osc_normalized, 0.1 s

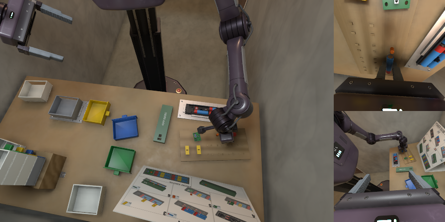R 299 -173 449, 1 81 -59, 97 -14 -19, 110. L 483 356 31, 0 36 -93, -100 2 0, 17. Base. Camera 692 113 806, -40 -3 -92, 4 100 -5

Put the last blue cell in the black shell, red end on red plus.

[0.000, 0.000, 0.000, 0.000, 0.000, 0.000, -1.00, 0.003, 0.024, 0.047, 0.000, 0.000, 0.000, 0.80, 0.000, 0.000, 0.000]
